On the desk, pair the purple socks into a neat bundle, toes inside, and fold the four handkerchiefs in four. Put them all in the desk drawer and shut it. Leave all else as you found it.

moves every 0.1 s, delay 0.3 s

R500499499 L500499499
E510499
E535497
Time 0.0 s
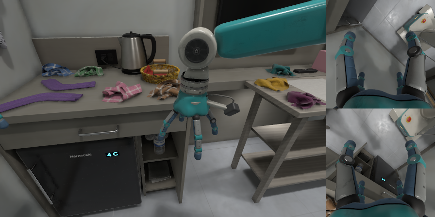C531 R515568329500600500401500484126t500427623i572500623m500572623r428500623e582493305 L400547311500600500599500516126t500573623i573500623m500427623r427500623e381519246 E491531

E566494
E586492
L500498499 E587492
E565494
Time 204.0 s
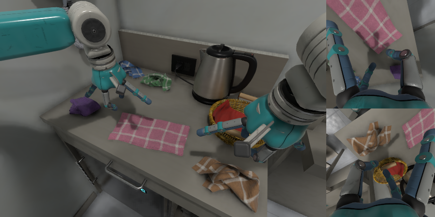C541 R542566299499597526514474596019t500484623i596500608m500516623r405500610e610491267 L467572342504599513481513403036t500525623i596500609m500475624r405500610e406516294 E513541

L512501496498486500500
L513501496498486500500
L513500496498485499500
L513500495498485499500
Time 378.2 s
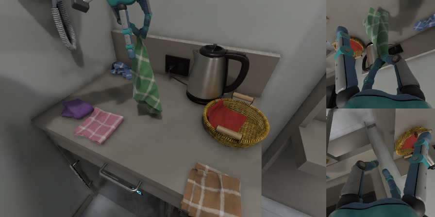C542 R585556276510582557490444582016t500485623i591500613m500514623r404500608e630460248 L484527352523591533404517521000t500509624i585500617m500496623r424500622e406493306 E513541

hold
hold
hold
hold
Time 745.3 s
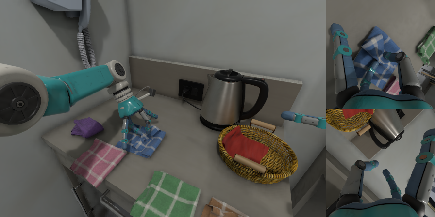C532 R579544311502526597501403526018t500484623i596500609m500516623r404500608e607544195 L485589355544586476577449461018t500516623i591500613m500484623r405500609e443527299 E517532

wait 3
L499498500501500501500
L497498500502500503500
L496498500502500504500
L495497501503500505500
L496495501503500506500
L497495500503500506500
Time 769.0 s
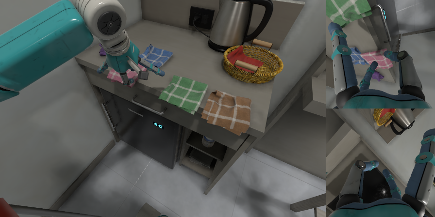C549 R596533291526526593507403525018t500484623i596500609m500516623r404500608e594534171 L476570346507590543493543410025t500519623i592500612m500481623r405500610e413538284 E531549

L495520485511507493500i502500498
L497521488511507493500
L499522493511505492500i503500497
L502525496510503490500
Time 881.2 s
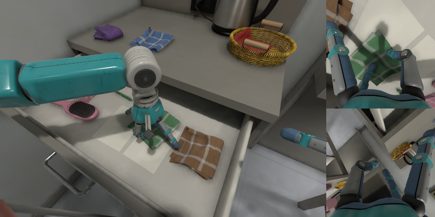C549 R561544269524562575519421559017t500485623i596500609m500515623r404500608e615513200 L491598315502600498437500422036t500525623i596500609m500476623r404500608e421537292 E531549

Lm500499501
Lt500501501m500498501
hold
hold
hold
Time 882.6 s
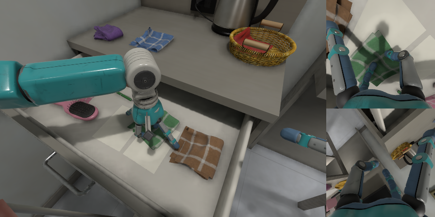C549 R561544269524561575519421559017t500485623i596500609m500515623r404500608e615513200 L491599315503600498437500422029t500521623i596500609m500479623r404500608e421537292 E531549

Lm500506500
Lm500506500
Lm500506500
Lt500499500m500502499
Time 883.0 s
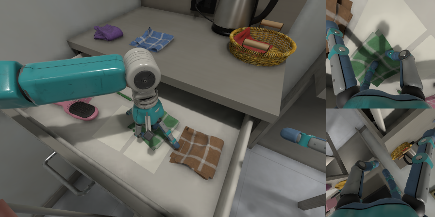C549 R561544269524561575519421559017t500485623i596500609m500515623r404500608e615513200 L491599315503600499437501422025t500522623i596500609m500484623r404500608e421537292 E531549

Lt500495498i499500500m500507496r501500501
L498502499t500491497i497500502m500511494r503500503
Lt500490497i494500505m500512494r505500504
L500502500i495500504r505500504
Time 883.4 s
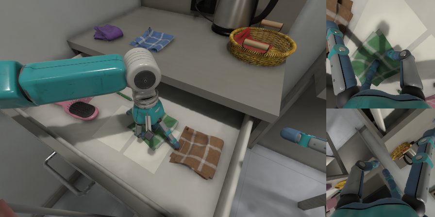C549 R561544269524561575519421559017t500485623i596500609m500515623r404500608e615513200 L491599315503600499437501422021t500523623i596500609m500488623r404500608e421537292 E531549

Li496500503r505500504
L500501499i497500502m500504498r505500504
Lt500498499m500504498r506500504
L500502500i499500501r506500504
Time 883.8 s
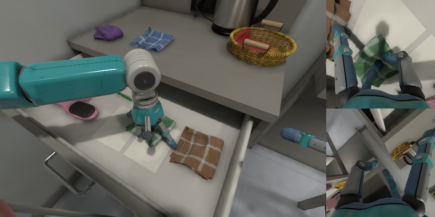C549 R561544269524562575519421559017t500485623i596500609m500515623r404500608e615513200 L491600315502600498437500422002t500513620i589500615m500498618r408500612e421537292 E531549

Lr506500504
Lm500504498r506500503
Lr506500503
Lr506500503
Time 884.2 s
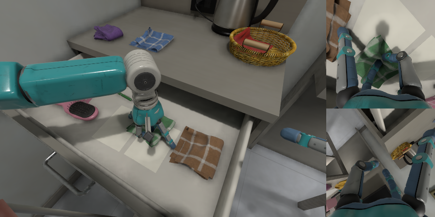C549 R561544269524561575519421559017t500485623i596500609m500515623r404500608e615513200 L491600315502600498437500422001t500513619i584500618m500498618r414500616e421537292 E531549

Lr505500503
hold
hold
hold
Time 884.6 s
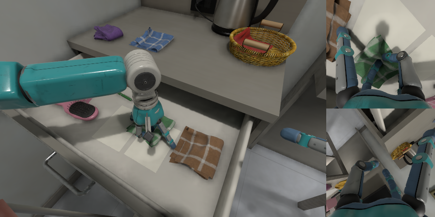C549 R561544269524561575519421559017t500485623i596500609m500515623r404500608e615513200 L491600315502600498437500422001t500513619i585500618m500498618r421500620e421537292 E531549

hold
Lr502500501
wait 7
L500498500
L500497500
L500495500m500504498r502500501
L500492500t500497499
L501490501499500500500
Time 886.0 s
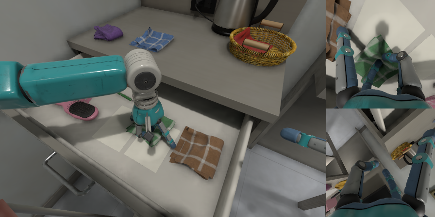C549 R561544269524562575519421559017t500485623i596500609m500515623r404500608e615513200 L491600315502600499437500422001t500513620i585500618m500499618r422500621e421537292 E531549

L501488502m500504498
L502488503502500502500t500497499
L502489503504500504500
L502489503504500505500t500496499m500505497
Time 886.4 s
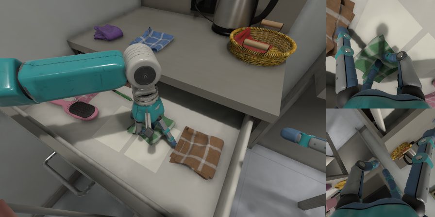C549 R561544269524562575519421559017t500485623i596500609m500515623r404500608e615513200 L491597315502600498437500422001t500513620i585500618m500499619r424500622e421536292 E531549

L502489504504500505500
L502489504504500505500
L502489505504500505500m500506497
L502490505504500506500t500496498
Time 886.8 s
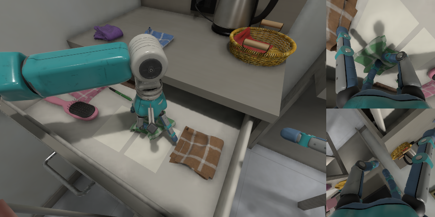C549 R561544269524562575519421559017t500485623i596500609m500515623r404500608e615513200 L492592317496600503437500422000t500513620i585500618m500499619r424500622e423536294 E531549

L502491505504500506500
L502491505504500506500
L503491506505501506500t500495498
L502492506505501506500
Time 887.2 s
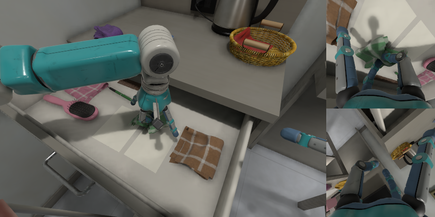C549 R561544269524562575519421559017t500485623i596500609m500515623r404500608e615513200 L493588319488599509437500422000t500513621i585500618m500499619r424500622e427535297 E531549

L502493506504500505500
L501494504503499504500m500507496
L501495503503500503500
hold
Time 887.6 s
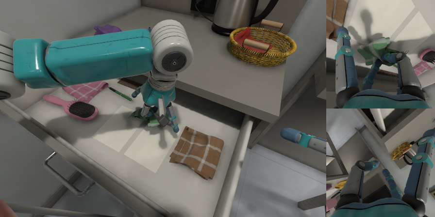C549 R561544269524562575519421559017t500485623i596500609m500515623r404500608e615513200 L493585322480597516437499423000t500512621i585500618m500499620r424500622e432533300 E531549

hold
hold
hold
L499500500499500499500
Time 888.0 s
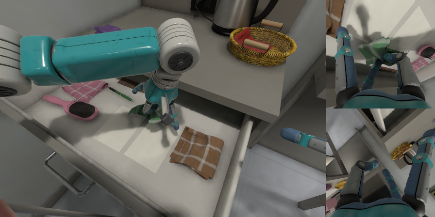C549 R561544269524562575519421559017t500485623i596500609m500515623r404500608e615513200 L494583323476595519437500423000t500512621i585500618m500499620r424500622e435533301 E531549

L498502500
L496503500499500498500
L495504500498500497500
L494505500497499497500
L495506500498499497500
L494506501498500497500
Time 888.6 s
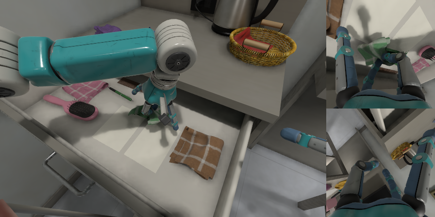C549 R561544269524562575519421559017t500485623i596500609m500515623r404500608e615513200 L493585323478596518437500423000t500512621i585500618m500499620r424500622e433533301 E531549

L494505501498500497500
L494505500498500497500
L494505499498500497500
L493505500498500498500
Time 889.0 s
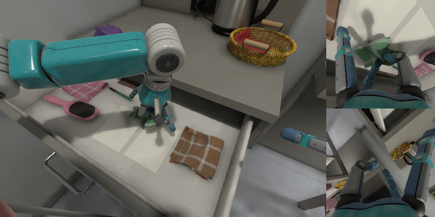C549 R561544269524562575519421559017t500485623i596500609m500515623r404500608e615513200 L491588324482597514437500422000t500512621i585500618m500499620r424500622e429533299 E531549

L493505501498500498500
L493505500498500498500
L493505500498500497500
L493505500
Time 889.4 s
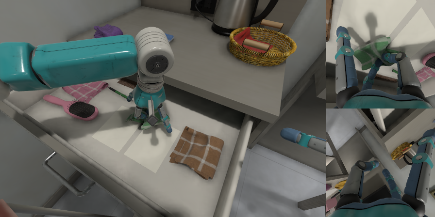C549 R561544269524562575519421559017t500485623i596500609m500515623r404500608e615513200 L488590324486598511437500422000t500512621i585500618m500499620r424500622e426534298 E531549

L493505501499500498500
L494504501
L494503500499500499500
L495503500499500499500
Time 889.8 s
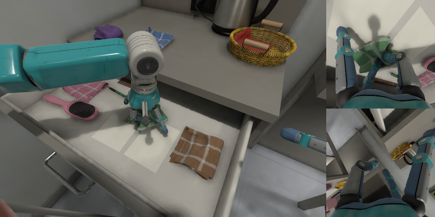C549 R561544269524562575519421559017t500485623i596500609m500515623r404500608e615513200 L485593324489599508437500422000t500512621i585500618m500499620r424500622e422534297 E531549

L497502500
L498500500
hold
hold
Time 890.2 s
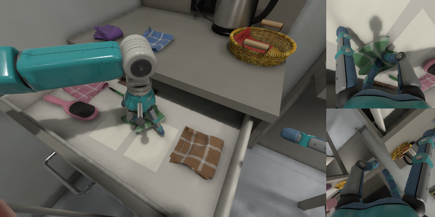C549 R561544269524562575519421559017t500485623i596500609m500515623r404500608e615513200 L483595325491599507437500422000t500512621i585500618m500499620r424500622e419534297 E531549

hold
L500500500499500499500
L500502501499500498500
L501503502498500498500
L502503502498500497500
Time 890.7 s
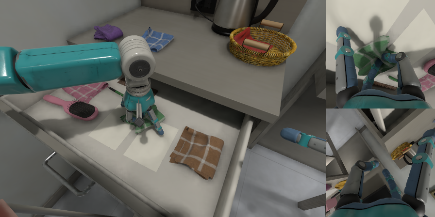C549 R561544269524562575519421559017t500485623i596500609m500515623r404500608e615513200 L482596325491599507437500422000t500512621i585500618m500499620r424500622e419534296 E531549

L503502502498500496500
L502502502498500497500
L503501502498500498500
L505501503
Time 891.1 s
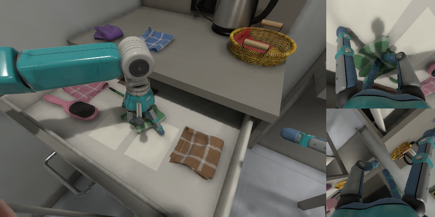C549 R561544269524562575519421559017t500485623i596500609m500515623r404500608e615513200 L483597325494600504437499422000t500512621i585500618m500499620r424500622e419534296 E531549

L505500503499500498500
L505500502
L504499501
L503499501
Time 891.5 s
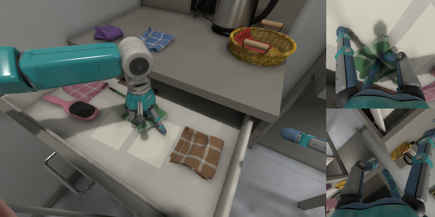C549 R561544269524562575519421559017t500485623i596500609m500515623r404500608e615513200 L485598327498600501437500422000t500512621i585500618m500499620r424500622e420534297 E531549

hold
hold
hold
Lt500497498i501500499m500504497r499500499
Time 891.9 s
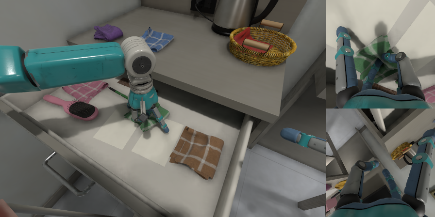C549 R561544269524562575519421559017t500485623i596500609m500515623r404500608e615513200 L487599327500600500437500422000t500512621i585500618m500499620r424500622e421534297 E531549

Lt500504500i505500496m500492501r491500495
Lt500513501i506500496m500478503r488500493
Lt500516502i510500492m500473504r485500491
Lt500512502i508500493r488500491
Li506500495r491500493
hold
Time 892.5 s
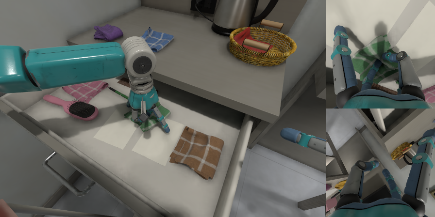C549 R561544269524562575519421559017t500485623i596500609m500515623r404500608e615513200 L487599327500600500437500422010t500517621i588500615m500493620r417500618e421534297 E531549

hold
Lr497500497
hold
hold
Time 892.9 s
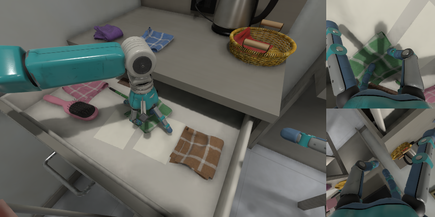C549 R561544269524562575519421559017t500485623i596500609m500515623r404500608e615513200 L487599327500600500437500422043t500528623i596500608m500472623r406500611e421534297 E531549

Lr497500497
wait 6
L500496500499500499500
L500492500
L500489499
L500487499
L500485499
L499484499501500499500
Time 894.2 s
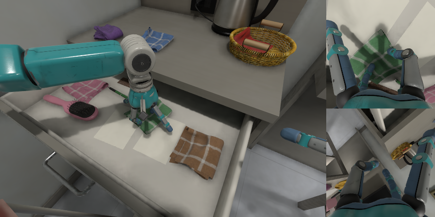C549 R561544269524562575519421559017t500485623i596500609m500515623r404500608e615513200 L487597327501600499437500422044t500528623i596500609m500471623r406500611e421533298 E531549

L498484499502500498500
L497484499503500498500
L497483500504499498500
L496484501503499498500
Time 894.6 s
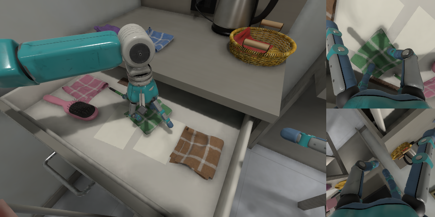C549 R561544269524562575519421559017t500485623i596500609m500515623r404500608e615513200 L487591327501600500437501422044t500528623i596500609m500471623r406500611e419533298 E531549

L494485500503499498500
L494485500503499498500
L494485501503499498500
L494487501503499498500
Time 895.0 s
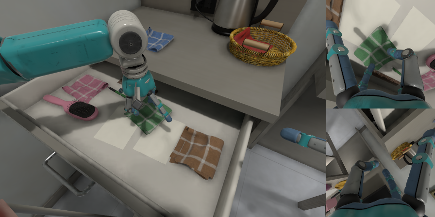C549 R561544269524562575519421559017t500485623i596500609m500515623r404500608e615513200 L485585327504600505438507422044t500528623i596500609m500471623r406500611e415532298 E531549

L494490500502499499500
L496492500502499499500
L498495500
L499498500500500500500
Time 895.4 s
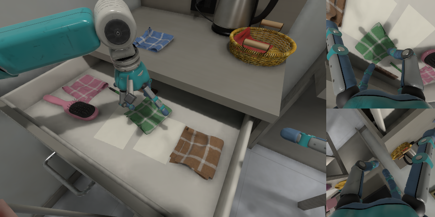C549 R561544269524562575519421559017t500485623i596500609m500515623r404500608e615513200 L483579328508599510440512421044t500528623i596500609m500471623r406500611e411531297 E531549

hold
hold
L503499496501500500500
L506499493501500499500
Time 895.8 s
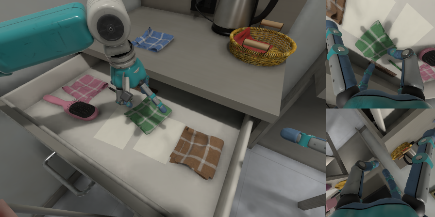C549 R561544269524562575519421559017t500485623i596500609m500515623r404500608e615513200 L482577328508599511440514421044t500528623i596500609m500471623r406500611e409530297 E531549

L508500491502500498500
L510502489503500498500
L511503487503499498500
L512504486503499497500
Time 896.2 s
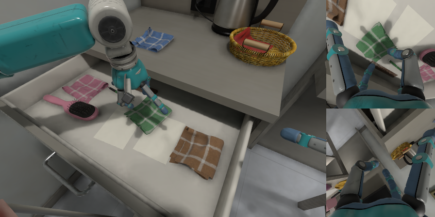C549 R561544269524562575519421559017t500485623i596500609m500515623r404500608e615513200 L483577327509599512440515421044t500528623i596500609m500471623r406500611e410531297 E531549

L513505486503500497500
L512505487503500497500
L511506488503499498500
L510506488504499498500e504504494
